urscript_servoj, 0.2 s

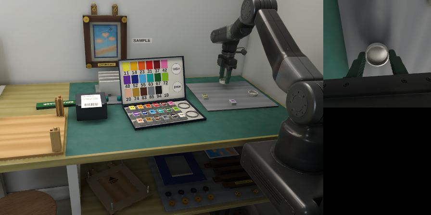R joints 3 72 38 0 70 81, 775 -100 855, 0 0 -100, -99 -10 0, 47. Torso joints 487. Base. Camera -512 598 1382, 86 -25 -45, -25 -97 5
servoj([0.0475, 1.2558, 0.6559, -0.0026, 1.2251, 1.4193])
rq_move(147)
set_torso([0.487])
set_base([0.000, 0.000, 0.0000])

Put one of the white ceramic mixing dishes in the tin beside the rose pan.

servoj([0.0087, 1.1715, 0.8005, -0.0026, 1.1669, 1.4574])
rq_move(154)
set_base([0.000, 0.000, 0.0001])
